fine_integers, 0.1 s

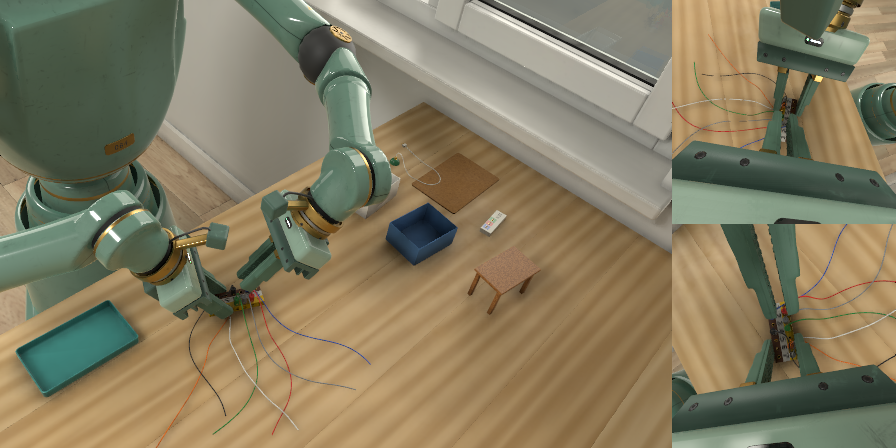R 537 -99 16, 25 48 -84, 88 -47 -1, 29. L 565 -69 64, -31 -56 -77, -88 48 1, 9. Camera 938 -432 712, -40 58 -71, 75 65 12
53721,-9948,1556,-23622,-14210,-6944,2923,56451,-6893,6443,12790,-21500,4547,881

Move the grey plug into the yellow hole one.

53770,-9935,516,-23686,-14243,-6736,0,56585,-6930,5787,12889,-21448,4578,1281
